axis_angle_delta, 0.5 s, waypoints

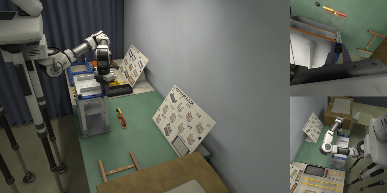R 506 -258 306, 0 -1 -100, 51 -86 1, 21. Base. Camera 310 -1211 908, 36 76 -55, 92 -39 6

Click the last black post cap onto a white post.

position: 0.2 -0.1 1.5; rotation: 0.59 0.39 -0.70 0.7; gripper: 3.3
base: 0.0 0.0 0.0
